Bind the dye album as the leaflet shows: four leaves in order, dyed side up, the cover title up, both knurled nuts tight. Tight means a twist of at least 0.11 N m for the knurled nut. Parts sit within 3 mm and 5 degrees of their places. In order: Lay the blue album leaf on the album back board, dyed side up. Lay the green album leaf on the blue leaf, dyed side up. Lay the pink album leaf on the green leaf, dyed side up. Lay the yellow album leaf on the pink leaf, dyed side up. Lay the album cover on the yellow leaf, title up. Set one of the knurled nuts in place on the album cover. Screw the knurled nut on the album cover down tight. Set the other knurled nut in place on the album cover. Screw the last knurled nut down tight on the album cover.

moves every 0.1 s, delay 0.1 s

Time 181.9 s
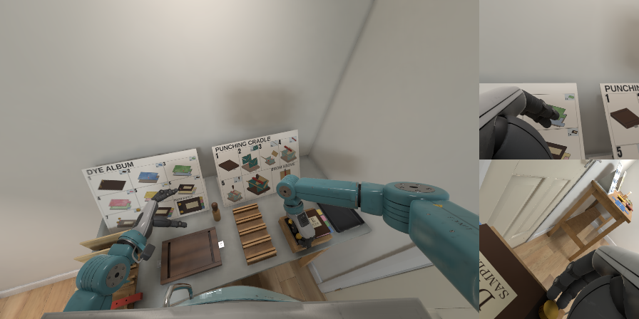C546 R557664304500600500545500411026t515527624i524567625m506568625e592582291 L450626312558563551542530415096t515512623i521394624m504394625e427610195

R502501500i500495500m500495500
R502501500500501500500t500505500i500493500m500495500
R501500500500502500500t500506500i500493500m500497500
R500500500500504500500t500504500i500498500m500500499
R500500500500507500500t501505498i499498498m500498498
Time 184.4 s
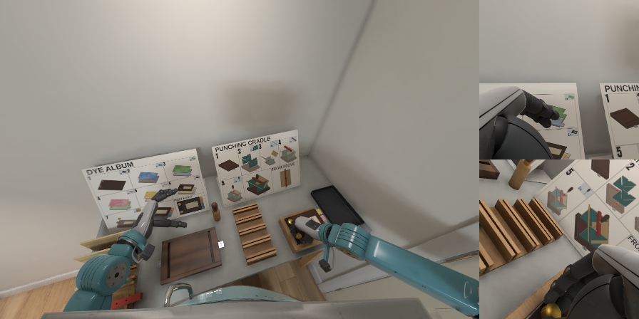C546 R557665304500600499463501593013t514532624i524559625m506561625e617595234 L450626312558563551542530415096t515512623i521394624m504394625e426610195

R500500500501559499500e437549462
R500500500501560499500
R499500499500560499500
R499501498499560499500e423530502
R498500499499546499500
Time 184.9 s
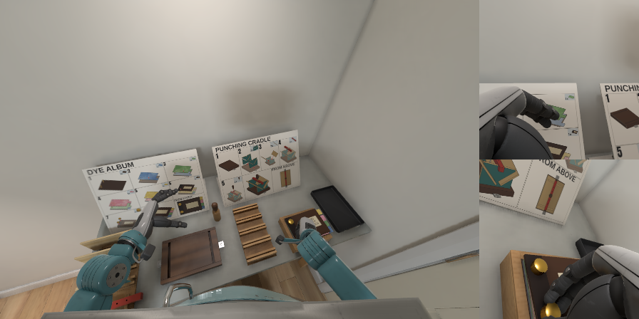C546 R557665304499600500556500583013t515533624i524560625m506561625e588614221 L450626312558563551542530415096t515512623i521394624m504394625e426610195

R498500499500523498500e473507510
hold
R499500499499501499500t502509498i499496499
Rt502507498i499497499m500495498
hold
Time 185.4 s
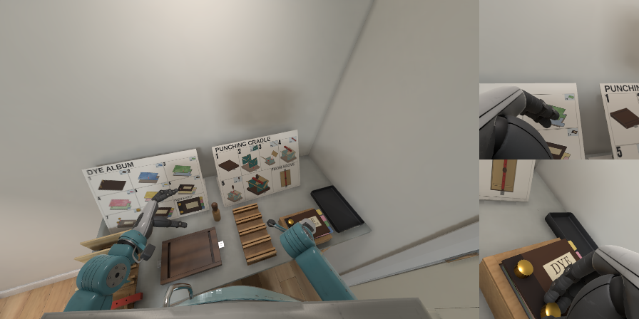C546 R557665304501600500579499561013t515533624i524560625m506562625e574618224 L450626312558563551542530415096t515512623i521394624m504394625e426610195

Rt501504499i499498499m500497499
R499500499500499500500t499500500i500499500m500499500
R499500500500497500500t500499500i500501500m500501500
R500500500500494500500t500498500i500501500m500501500
R500500499500486500500t500498500i500502500m500502500
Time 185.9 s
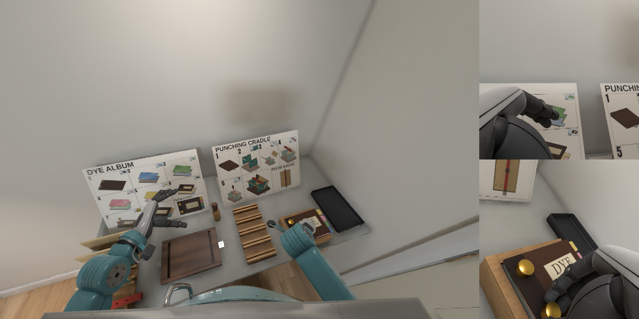C546 R557665304501600500577499563016t515532624i524562625m506563626e574618224 L450626312558563551542530415096t515512623i521394624m504394625e426610195

R500500500500476500500t500497500i500502500m500503500
R500500500499464500500t500496500i500505500m500505499
R501500500499453500500t500496500e564475503
R501500500500445501500m500502500
R501499500500443501500
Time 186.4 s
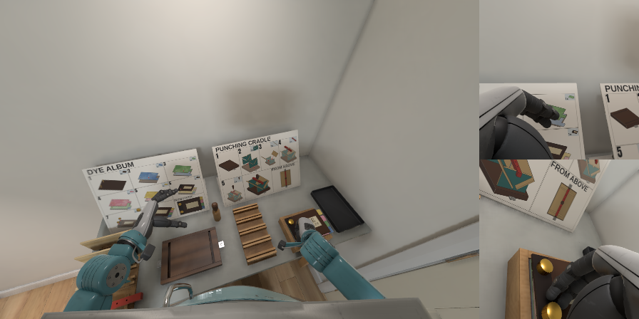C546 R557665304502600500526500597026t515527624i524567625m506568625e594612223 L450626312558563551542530415096t515512623i521394624m504394625e427610195

R500499500499443501500
R500500500499443501500
R502499501499448501500
R503499502499457501500
R503499502499463501500
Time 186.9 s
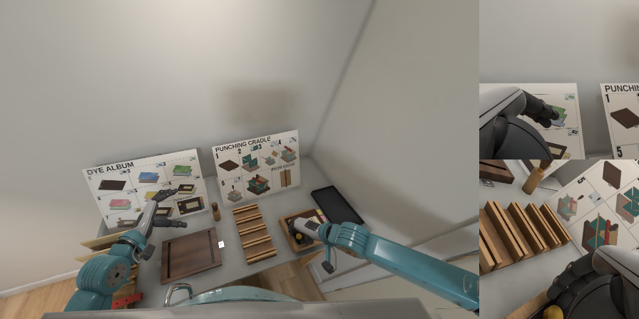C546 R557665303501600500433501574027t515526624i524568625m506568626e622588241 L450626312558563551542530415096t515512623i521394624m504394625e426610195

R502499502500466501500
R502499502500466500500
R501500502499466500500
R499499501499464501500
R498499501499457501500
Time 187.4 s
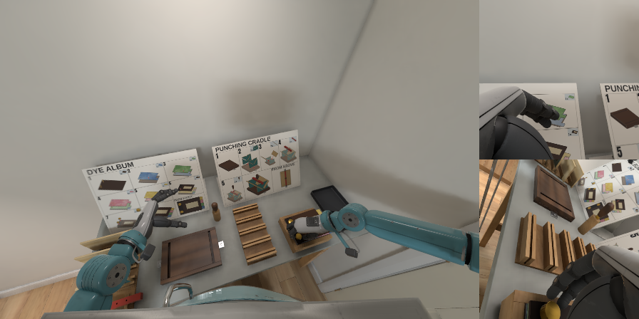C546 R558665304501600500401501513027t515526624i524568625m506568626e623579260 L450626312558563551542530415096t515512623i521394624m504394625e427610195

R499499501500448500500
R499499501500444500500e473509536
R499500501499443500500
R499500501499443499500
R499500500500442499500
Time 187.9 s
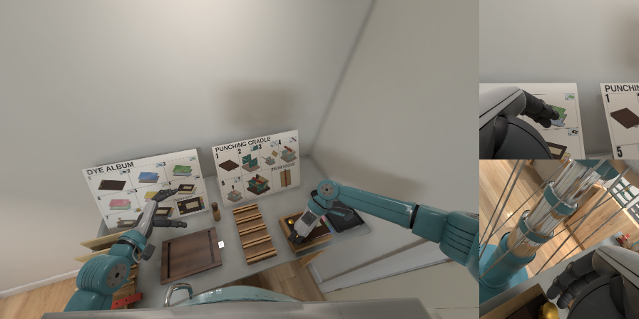C546 R557665304500600500428500431027t515526624i524568625m506568626e612583273 L450626312558563551542530415096t515512623i521394624m504394625e427610195

R500499501500442499500e466500531
R500500501500443499500
R500500501500443498500e471494525
R500500500500445498500
R500500501500464499500
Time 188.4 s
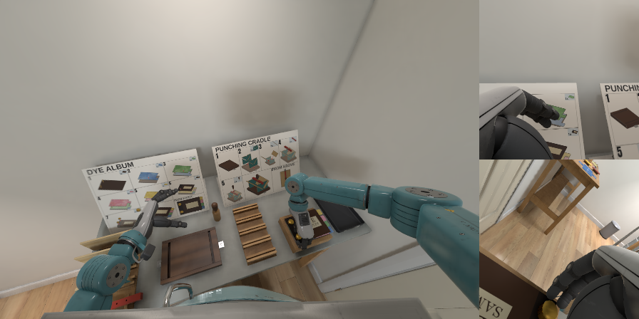C546 R557664304500600500524500403027t515526624i524568625m506568626e596583288 L450626312558563551542530415096t515512623i521394624m504394625e427610195

R500500500500486499500
R500500500
hold
R500500500500500500500
R500500500
Rt500505500i500495500m500494500
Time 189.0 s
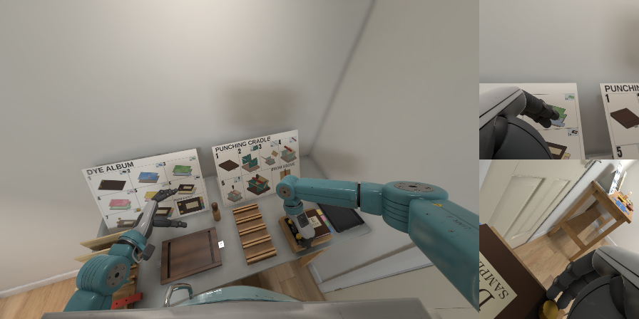C546 R557664304501600500545499411027t515526624i524568625m506568626e592582291 L450626312558563551542530415096t515512623i521394624m504394625e427610195

R501501501500501501500
Ri500494500m501494500
R501500500500502501500t500504500i500494500m501494500
R500500500500503500500t500503500i499499499m500499499
R500500500500504500500t500499500i499498499m500498499
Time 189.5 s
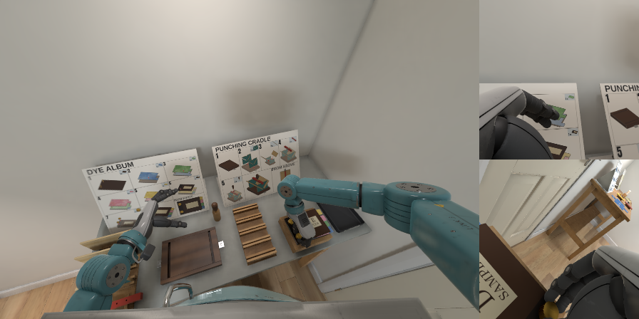C546 R557665304500600500543500410015t515531625i524562626m507561626e593582290 L450626312558563551542530415096t515512623i521394624m504394625e426610195

R500500500500507500500t501504499i499497499m500497499
R500500500500512500500t501508497i499494499m500495498
R500500500500524500500t501508498
R500500500500541500500t501508498
R501500500500554500500e525500482
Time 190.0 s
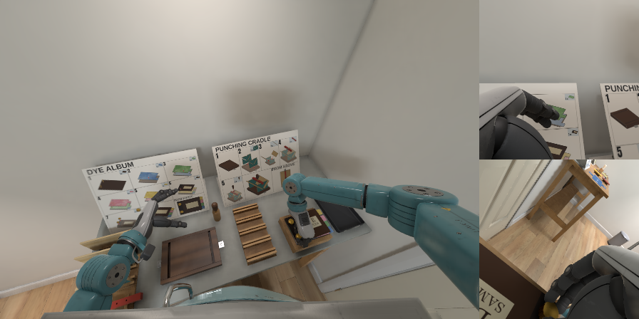C546 R557665304500600500515500401014t515532624i524561626m507560625e595583289 L450626312558563551542530415096t515512623i521394624m504394625e427610195

R501500500500558500500
R501500500500558500500t501509498
R500500500500558500500t502511497i499495498m499495498
R500500500500559501500i499494498e536492465
R500500499501559501500
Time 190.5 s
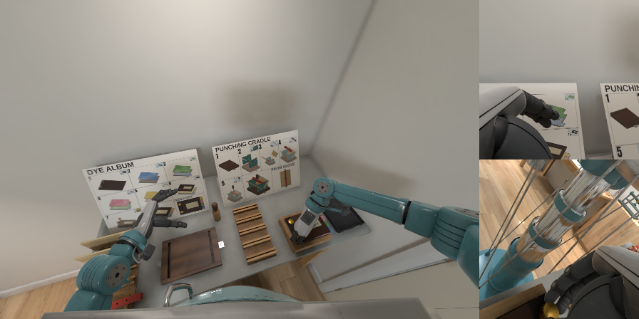C546 R558665304501600500421500439013t514532624i524561625m506560625e610583276 L450626312558563551542530415096t515512623i521394624m504394625e426610195

R500500499501555500500t502512497
R500499499500546501500
R500500499500540501500
R500501499501537500500
R499500498501535500500e508501478
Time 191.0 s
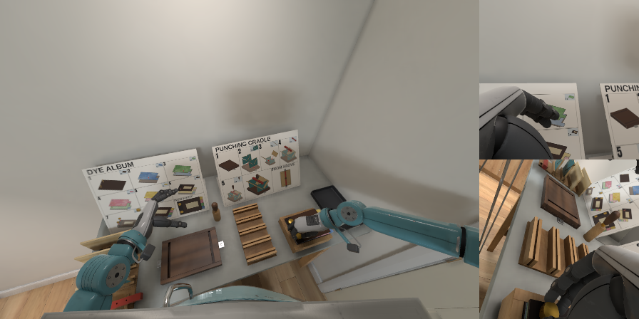C546 R558665304501600500405501530013t514533624i524561625m506560625e624577259 L450626312558563551542530415096t515512623i521394624m504394625e426610195

R498499498500534501500e503513470
R498500498500534501500
R498500498500538501500
R497500499500543500500
R497500499500548500500
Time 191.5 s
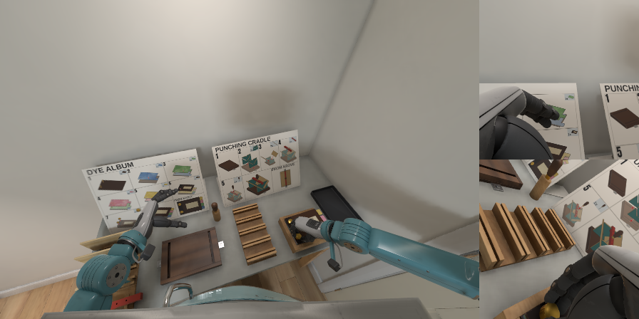C546 R558665304500600500438500578013t513532624i524560625m506560625e624584246 L450626312558563551542530415096t515512623i521394624m504394625e426610195

R498500499501554500500
R498500499501558500500
R498500500500560500500
R498500500499560500500
R498500499499560499500e421535497
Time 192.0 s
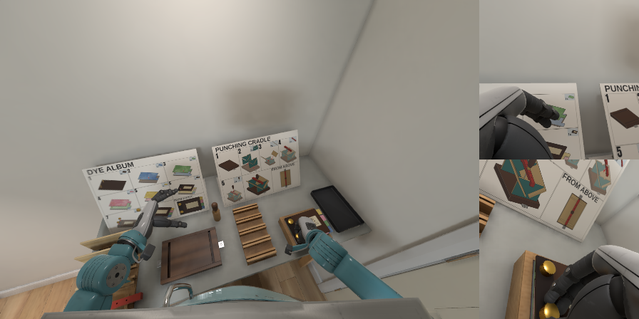C546 R558665304499600500533500594013t513532624i524560625m506560625e601608225 L450626312558563551542530415096t515512623i521394624m504394625e426610195

R497500499499551499500
R497500499499528499500
hold
R498500499500501500500
hold
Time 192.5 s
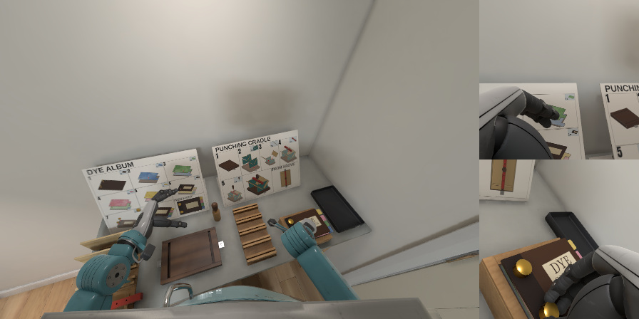C546 R557665304500600500579500561013t514533624i524561625m506560625e575618225 L450626312558563551542530415096t515512623i521394624m504394625e426610195

Rt503509497m500496499
Rt502505498i499496499m500497499
R498500499499499500500t500501500i500499500m500499500
R498500499499497500500t500499501i500501500m500500499
R498500499500494500500t500498500m500501499
R499500499500488500500t500498500i500502500m500502500
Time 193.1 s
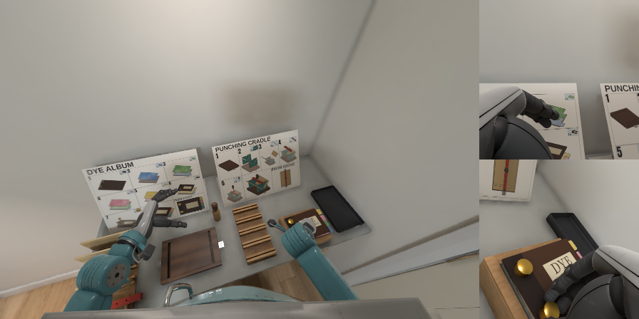C546 R557665304500600500577500564016t514532625i524563626m506562625e577618225 L450626312558563551542530415096t515512623i521394624m504394625e426610195

R499500500500478500500t500497500i500502500m500502500
R500500500500467500500t500495500i499505499m500505500
R501500501500455501500t501496500m500505499e561476502
R501500500499446501500t501497500i500503500m501504500
R501500500500443500500m501501500
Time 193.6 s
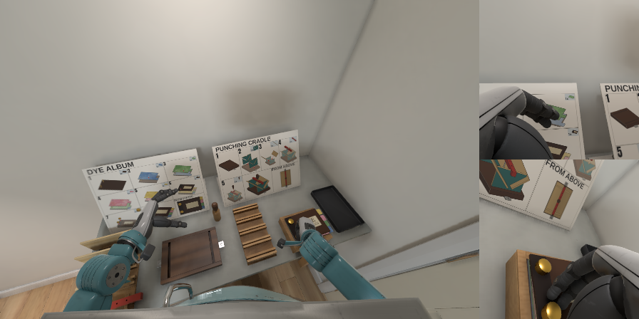C546 R557665304500600500530500595026t514527624i524568625m506568625e594612224 L450626312558563551542530415096t515512623i521394624m504394625e427610195

R500500500500443501500i500499500e561451533
R500500500499443501500m500499500
R502499501499447501500
R503499501500456501500
R503499502500464501500
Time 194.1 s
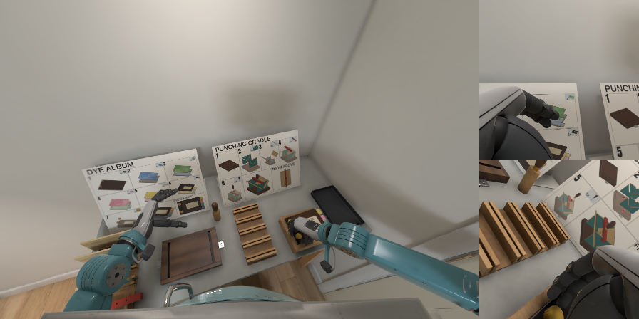C546 R557665303501600500435501576027t515526624i524568625m507568625e622588241 L450626312558563551542530415096t515512623i521394624m504394625e426610195

R502499501500466501500
R502499502500467500500
R502500503500468500500
R500500502500468500500
R499499501500462500500
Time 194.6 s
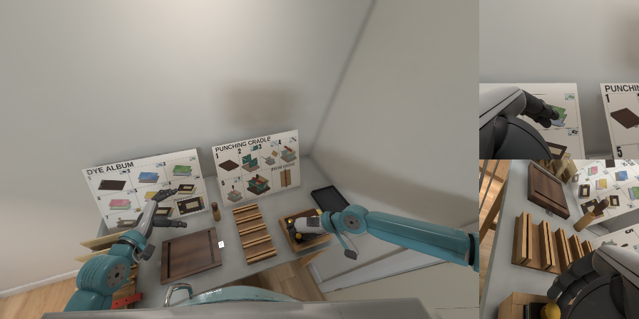C546 R558665304501600500403500525027t515526624i524568625m506568625e624577258 L450626312558563551542530415096t515512623i521394624m504394625e427610195

R499499500499453500500
R499499501499446501500e475510533
R499500501500443500500
R499500501500442500500
R499500501500443499500
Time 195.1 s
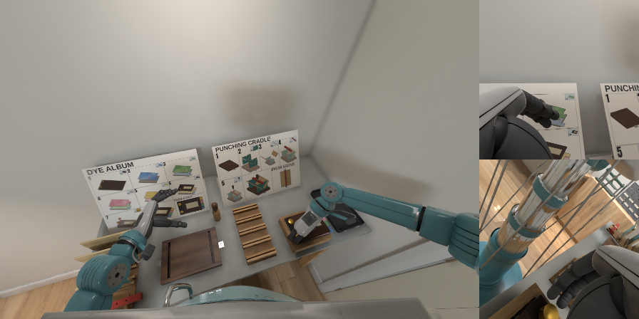C546 R557665304499600501421500438027t515526624i524568625m506568625e614582272 L450626312558563551542530415096t515512623i521394624m504394625e427610195

R500500501500443499500e465501533
R500500501500442499500
R500500501501442498500e469496526
R499500500501443498500
R500499500500454499500
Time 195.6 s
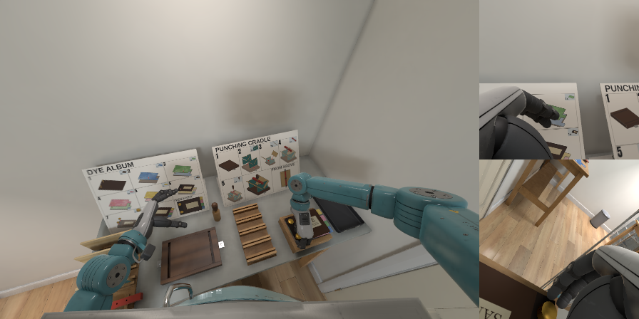C546 R557665304499600500514500401027t515526624i524568625m506568625e597583287 L450626312558563551542530415096t515512623i521394624m504394625e427610195

R500500500500475499500
hold
hold
hold
R501500501t500505500i500496500m500495500
R502500502500501500500
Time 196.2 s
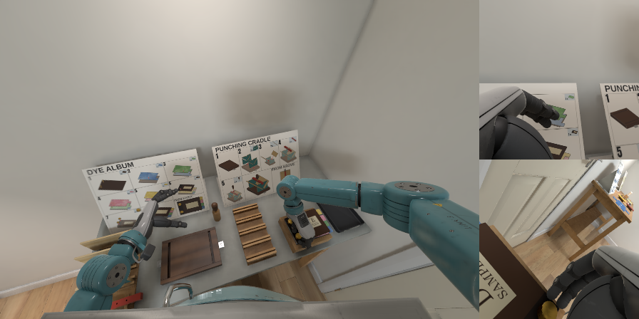C546 R557665304500600500545500411027t515526624i524568625m506568625e592582291 L450626312558563551542530415096t515512623i521394624m504394625e427610195

R501500502500502500500t500505500i500496500m500495500
R500500501501502500500t500504500i500495500m500495500
R500500500501503500500t500504500m500499500
R500500500500505500500t500504500i500501500
R500500500500511500500t501504499i500499499m500497499e503498500
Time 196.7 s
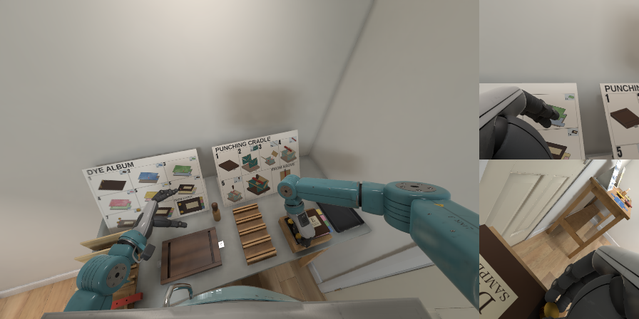C546 R557665305500600501542501409016t515532625i524562626m507563626e592582291 L450626312558563551542530415096t515512623i521394624m504394625e426610195

R500500500500519500500t501507498i499496499m500494498
R501500500500534500500t501507497i499495499
R501500500500549500500t501508497i499494499m499494498
R501500500500557500500t501509497
R500500500500559501500t501510497e533498474
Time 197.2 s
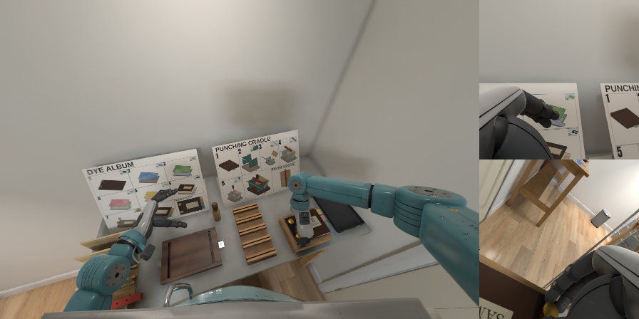C546 R558665305501600500493500400014t515532624i524562625m507561625e598582287 L450626312558563551542530415096t515512623i521394624m504394625e427610195

R500500500500559501500t502512497i499495498m500495498
R500500500501559500500i499494498m500495498
R500500500501558500500
R500500499501557501500e531489465
R500500499501550501500
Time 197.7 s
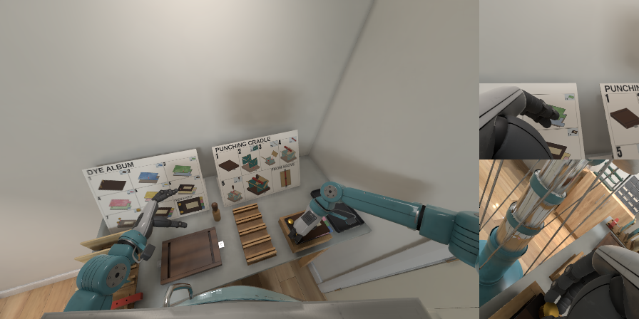C546 R558665305502600500409501459013t515533624i524561625m506560625e616581270 L450626312558563551542530415096t515512623i521394624m504394625e426610195

R500500499501541501500
R500500499501537501500
R499500499500535501500e509498481
R498500499500533501500e505509475
R498500499500532501500
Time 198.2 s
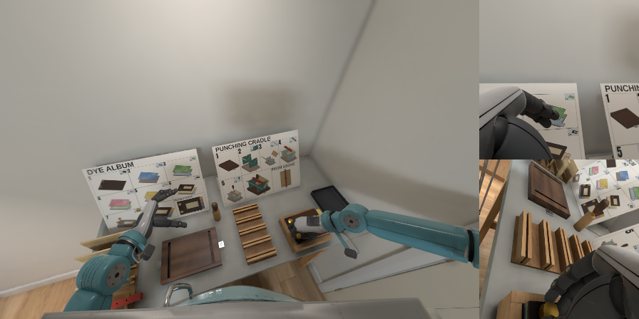C546 R558665304501600500407501536013t515533624i524561625m506560625e625576258 L450626312558563551542530415096t515512623i521394624m504394625e426610195

R498500499500534500500
R498500499500540500500e490531460
R498500500500546500500
R498500500501551500500
R498500500501556500500
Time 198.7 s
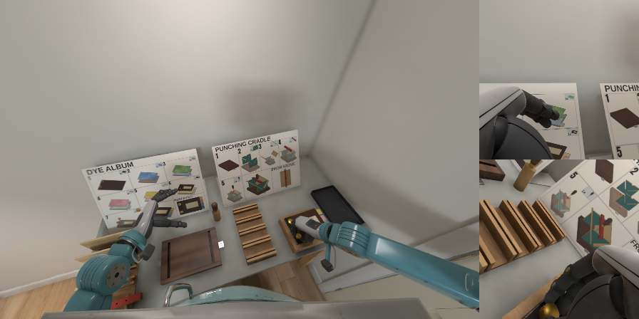C546 R557665304500600499458501591013t514532624i524560625m506560625e618594236 L450626312558563551542530415096t515512623i521394624m504394625e426610195

R499500500501559500500
R499500500500560499500e431546477
R498500500500560499500
R498500500500559499500t504513496e424532502
R498500499500542499500
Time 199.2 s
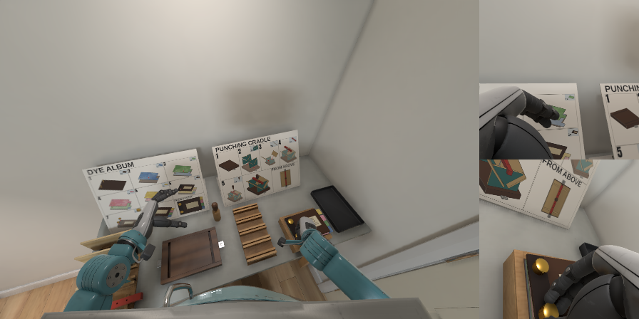C546 R558665304500600501551500586013t514532624i524560625m506560625e591613225 L450626312558563551542530415096t515512623i521394624m504394625e427610195

R498500499499519499500
R498500500499505500500
hold
Rt502511497
R499500500500499500500t501505499i499497499m500498499
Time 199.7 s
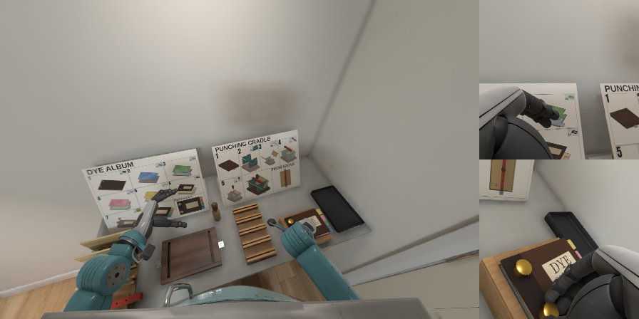C546 R557665304500600500580500561013t515533624i524561625m506561625e577618227 L450626312558563551542530415096t515512623i521394624m504394625e426610195

Rt500499500i500501500m500501500
R499500500500496500500
R499500500499492500500t500498500i500502500m500501500
R499500500499484500500t500498500i500502500m500502500
R500500500500474500500t500496500i500504500m500504500
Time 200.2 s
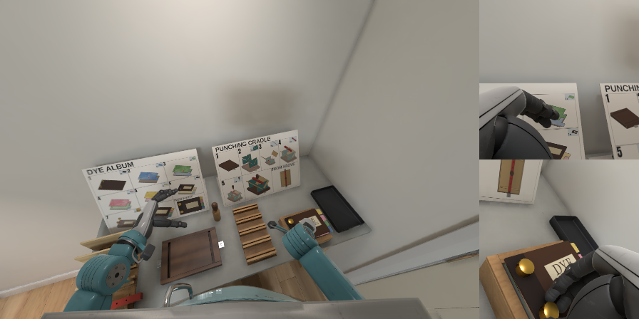C546 R557665304500600500574500568017t514531624i524564626m506563626e579617226 L450626312558563551542530415096t515512623i521394624m504394625e427610195

R501500500500462500500t501495500i500504500m500505499e551480498
R501501500500451500500
R500501500500445501500
R500500499499443501500
R500499500499443500500m501500500
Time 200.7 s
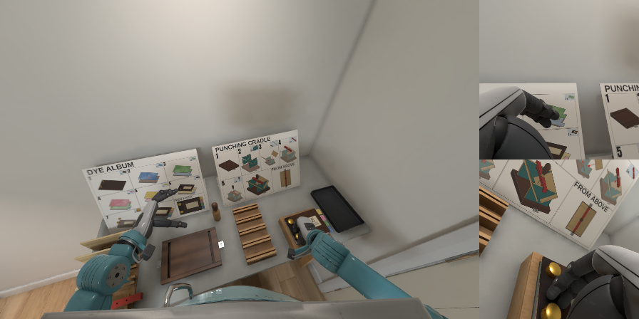C546 R557665304501600500490500600027t515526624i524568625m506568625e611601230 L450626312558563551542530415096t515512623i521394624m504394625e426610195

R501499500499443501500
R502499501499450501500
R504499502500460501500
R502500501500466501500
R501500501500468501500
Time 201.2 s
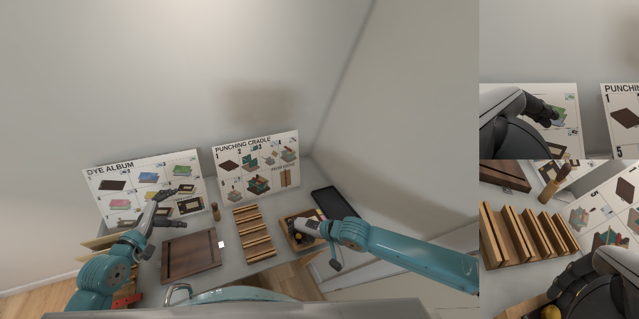C546 R557665304501600500423501563027t515526624i524568625m507568625e624583247 L450626312558563551542530415096t515512623i521394624m504394625e426610195

R501500502499469500500e499482532
R502499502499469500500
R501499502499468500500
R499500500500461500500
R498500500500451500500
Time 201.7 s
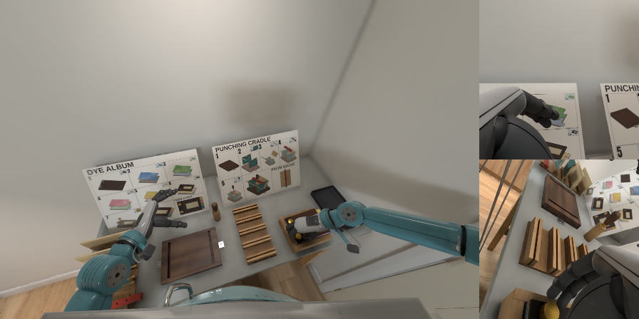C546 R558665304501600500400501509027t515526624i524568625m507568625e623577261 L450626312558563551542530415096t515512623i521394624m504394625e427610195

R498499501499445500500
R499499502499443500500
R500499501499443500500e467506537
R500500500500443499500
R500500501500443499500
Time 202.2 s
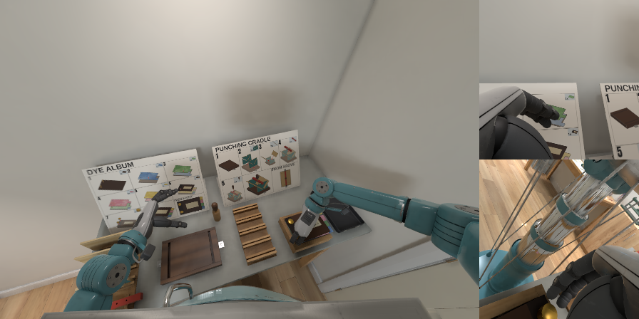C546 R557664304499600500439500421027t515526624i524568625m507568625e610582277 L450626312558563551542530415096t515512623i521394624m504394625e427610195

R499500501500442499500
R499500501500442499500e469496525
R500500500501443498500
R500500501501458498500e482493515
R500500500500480499500
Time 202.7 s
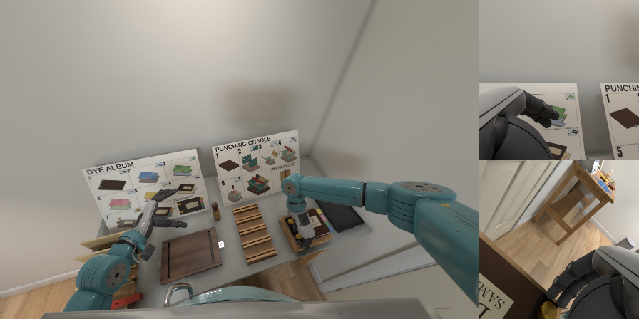C546 R557664304500600500541500409027t515526624i524568625m507568625e592581291 L450626312558563551542530415096t515512623i521394624m504394625e427610195

hold
hold
Rt500501500i500499500
R500500501t500505500i500495500m500496500
R501500501500501500500
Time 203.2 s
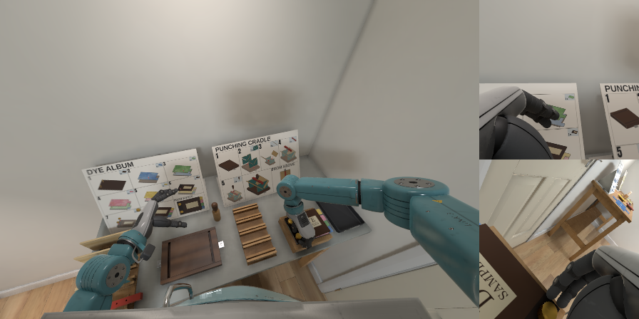C546 R557664304500600500545500411027t515526624i524567626m507568625e592580292 L450626312558563551542530415096t515512623i521394624m504394625e427610195

Rt500505500i500494500m500496500
R501500500500502500500t500504500i500494500m500496500
R500500500500503500500t500504500i500494500m500496501
R500500500500505500500t500499500i499500500m500496501
R500501500500511500500t500502499i499497499m499500500
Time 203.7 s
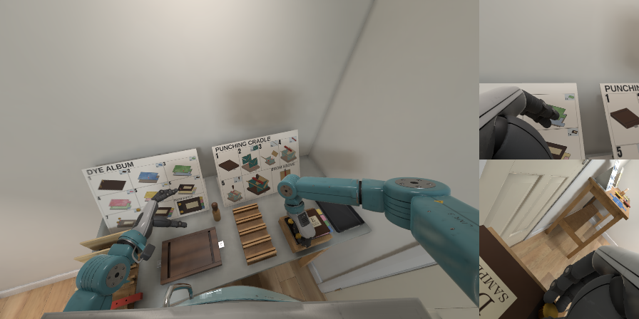C546 R557664305500600500542500409015t515531625i525561626m507562626e592580292 L450626312558563551542530415096t515512623i521394624m504394625e427610195

R500501500500519500500t500507498i499494498m499498498
R500501500500534500500t501510498i499493498m500497498
R500500500500548500500m500497498
R500500500500555500500t502508498
R500500500501557500500t502509497e532498475
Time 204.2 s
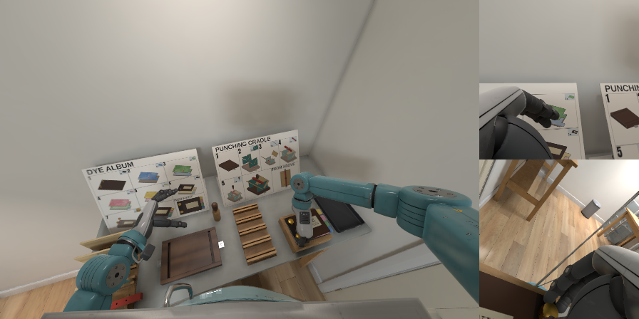C546 R558664305501600500483500401014t514532624i525561626m506561625e598582287 L450626312558563551542530415096t515512623i521394624m504394625e426610195

R500500500501557501500t502510497i498493498m500497499
R500500500500557501500t502509497m500498499
R500500499500557501500t502508498i499494498e534492466
R500500499501556500500t502509498
R500500500500550500500t502510497i499493498m500497499
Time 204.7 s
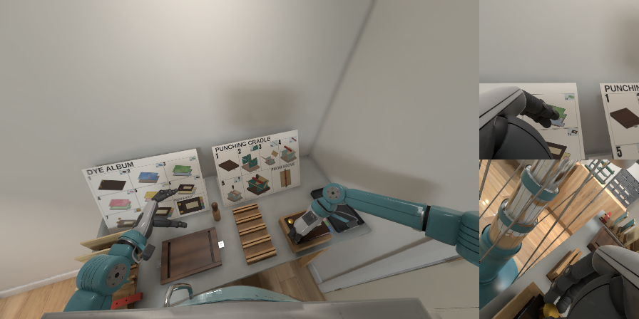C546 R558664304501600500403501476014t514532624i525560626m506561624e619578268 L450626312558563551542530415096t515512623i521394624m504394625e426610195

R500500500500543501500t503512497
R500501499501539500500i498493498
R500501499501536500500e510498479
R499500499500534501500m500496499e506509473
R499500499500533501500e501519466
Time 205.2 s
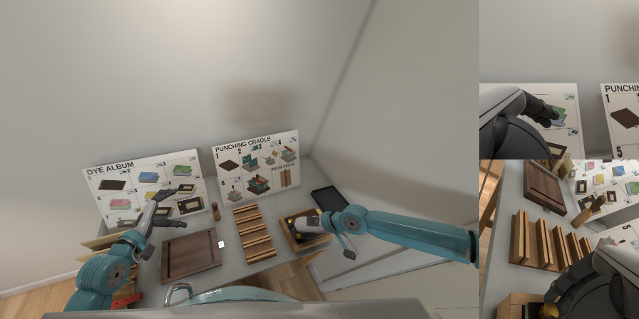C546 R558665304501600500408501540013t514533624i524560626m506561624e625576259 L450626312558563551542530415096t515512623i521394624m504394625e427610195

R498501499500535500500
R498501499500538500500
R499501499501541500500
R499501499501547500500
R499500500500554500500
